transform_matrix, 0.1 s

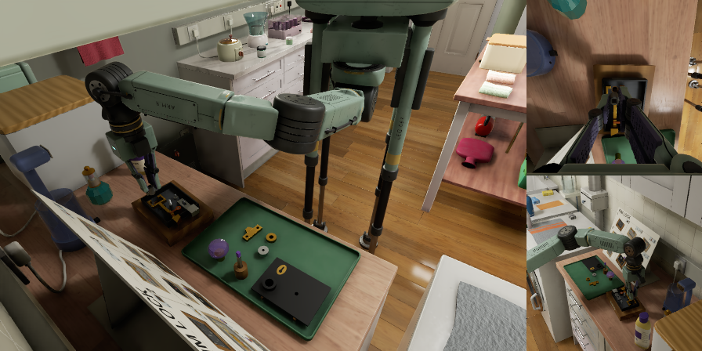R 635 -414 99, 0 0 -100, -92 38 0, 13. Base. Camera 1054 85 549, -72 -33 -61, -38 93 -6
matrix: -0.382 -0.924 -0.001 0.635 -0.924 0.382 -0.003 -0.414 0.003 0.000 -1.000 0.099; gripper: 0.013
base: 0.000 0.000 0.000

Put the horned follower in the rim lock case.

matrix: -0.382 -0.924 -0.002 0.634 -0.924 0.382 -0.003 -0.413 0.004 0.001 -1.000 0.094; gripper: 0.010
